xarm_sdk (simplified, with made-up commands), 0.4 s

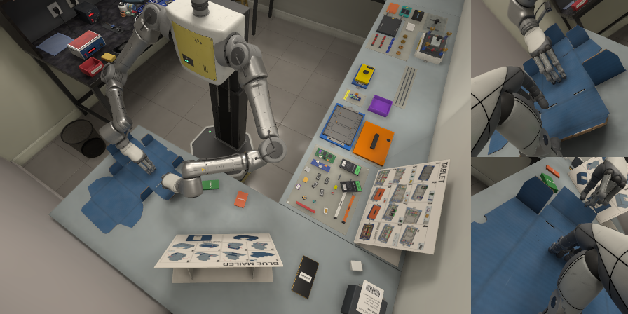R 563 -52 16, 2 4 -100, 3 100 4, 104, tips 9 -11 132, 25 111 135, 6 112 135, -11 113 131. L 580 181 68, 3 -19 -98, -14 97 -20, 31, tips 14 -16 122, 17 -80 123, 7 -47 80, -11 -44 71. Base. Camera 754 657 1092, -40 -28 -87, -57 82 0
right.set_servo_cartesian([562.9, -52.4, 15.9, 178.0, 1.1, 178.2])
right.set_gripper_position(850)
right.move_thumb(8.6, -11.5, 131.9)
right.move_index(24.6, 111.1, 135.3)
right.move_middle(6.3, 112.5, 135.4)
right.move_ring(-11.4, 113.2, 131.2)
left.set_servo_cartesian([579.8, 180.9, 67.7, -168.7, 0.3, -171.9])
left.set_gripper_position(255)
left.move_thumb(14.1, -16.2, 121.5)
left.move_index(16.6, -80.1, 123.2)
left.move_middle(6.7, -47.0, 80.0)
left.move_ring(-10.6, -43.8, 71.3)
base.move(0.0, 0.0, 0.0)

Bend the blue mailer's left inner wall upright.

right.set_servo_cartesian([562.6, -53.1, -1.9, 179.0, 0.1, 178.0])
right.set_gripper_position(752)
right.move_thumb(9.6, -6.2, 133.3)
right.move_index(24.7, 113.3, 134.2)
right.move_middle(2.6, 113.8, 137.3)
right.move_ring(-11.4, 113.6, 131.4)
left.set_servo_cartesian([579.2, 123.6, 66.6, -168.2, 0.0, -172.1])
left.set_gripper_position(150)
left.move_thumb(16.2, -29.4, 121.3)
left.move_index(16.3, -80.2, 123.2)
left.move_middle(6.7, -47.0, 80.1)
left.move_ring(-10.6, -43.8, 71.4)
base.move(0.0, -0.1, 0.0)
